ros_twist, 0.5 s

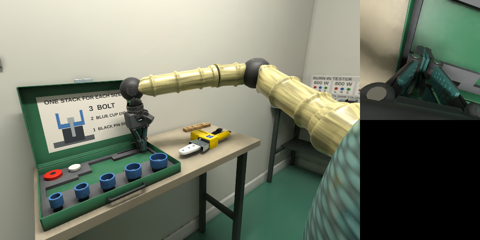R 760 -241 832, -2 -8 -100, 25 96 -8, 0. Base. Camera 202 214 1142, 59 -76 -28, -79 -61 -2

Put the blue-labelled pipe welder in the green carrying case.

twist: {linear: {x: -0.039, y: -0.014, z: 0.071}, angular: {x: 0.01, y: 0.00, z: 0.01}}
gripper: {position: 0.015}
cmd_vel: {linear: {x: 0.000, y: 0.000}, angular: {z: 0.000}}
